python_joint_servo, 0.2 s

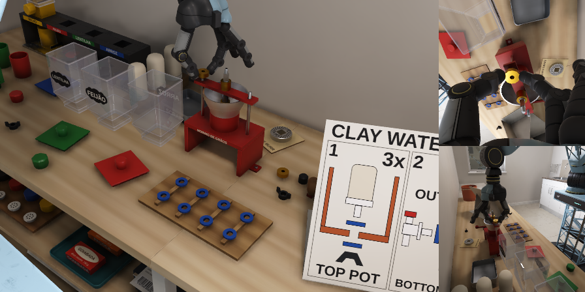R joints -24 38 -11 89 9 53 29, 765 203 221, 0 0 -100, 95 -32 0, 23, tips 0 -24 176, 30 109 169, 0 22 177, -30 109 169. Torso joints 494. Camera 22 -457 728, 62 51 -59, 64 -76 2
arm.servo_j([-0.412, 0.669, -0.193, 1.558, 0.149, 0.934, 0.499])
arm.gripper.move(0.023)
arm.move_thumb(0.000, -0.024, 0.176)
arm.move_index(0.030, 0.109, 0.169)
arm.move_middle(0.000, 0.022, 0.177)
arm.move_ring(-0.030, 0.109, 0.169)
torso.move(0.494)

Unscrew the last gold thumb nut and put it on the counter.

arm.servo_j([-0.413, 0.667, -0.194, 1.556, 0.148, 0.937, 0.501])
arm.gripper.move(0.008)
arm.move_thumb(0.000, -0.010, 0.171)
arm.move_index(0.030, 0.101, 0.174)
arm.move_middle(0.000, 0.004, 0.170)
arm.move_ring(-0.030, 0.101, 0.173)
